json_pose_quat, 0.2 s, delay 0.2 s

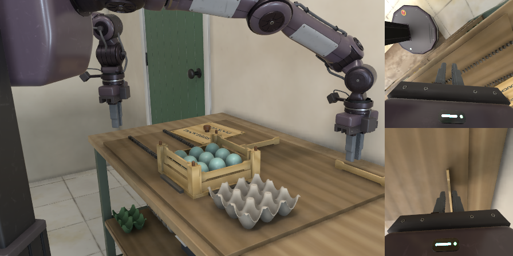R 358 -720 65, 1 0 -100, 63 -78 1, 16. L 395 -41 136, 0 0 -100, 100 -4 0, 13. Base. Camera -599 -469 416, 94 18 -28, 18 -98 -3
{"right": {"position": [0.358, -0.720, 0.065], "rotation": [0.002, 0.942, 0.335, 0.002], "gripper": 0.016}, "left": {"position": [0.395, -0.041, 0.136], "rotation": [0.000, -0.722, -0.692, -0.002], "gripper": 0.013}, "base": [0.000, 0.000, 0.000]}

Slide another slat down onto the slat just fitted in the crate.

{"right": {"position": [0.359, -0.721, 0.065], "rotation": [0.003, 0.942, 0.335, 0.002]}, "left": {"position": [0.395, -0.041, 0.137]}}
